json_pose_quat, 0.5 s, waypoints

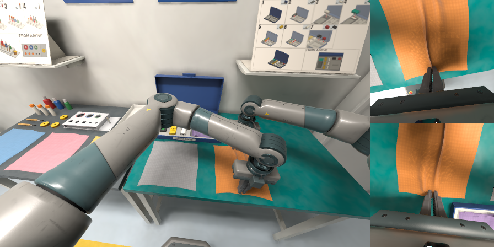R 598 -214 13, 0 0 -100, 6 100 0, 7. L 376 -197 13, 0 0 -100, -7 -100 0, 4. Base. Head 6 40. Camera 139 7 546, 76 8 -65, 11 -99 0
{"right": {"position": [0.598, -0.214, 0.013], "rotation": [0.000, -0.031, -1.000, -0.001], "gripper": 0.007}, "left": {"position": [0.376, -0.197, 0.013], "rotation": [0.001, -0.999, 0.033, -0.001], "gripper": 0.004}, "base": [0.000, 0.000, 0.000], "head": [0.106, 0.699]}

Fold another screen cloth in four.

{"right": {"position": [0.599, -0.214, 0.024]}, "left": {"position": [0.376, -0.197, 0.024], "rotation": [0.002, -0.999, 0.033, 0.000], "gripper": 0.000}, "head": [0.105, 0.697]}
